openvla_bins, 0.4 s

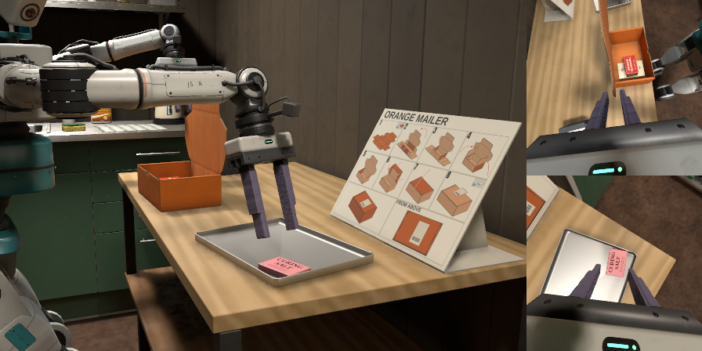R 25 92 939, 21 98 -3, -71 13 -69, 64. L -252 -215 1662, 20 95 -25, -90 7 -44, 27. Base. Camera 1169, 0 -98 -19

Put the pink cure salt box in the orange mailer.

131 130 123 128 131 130 128 128 128 128 128 128 128 53 128 128 128
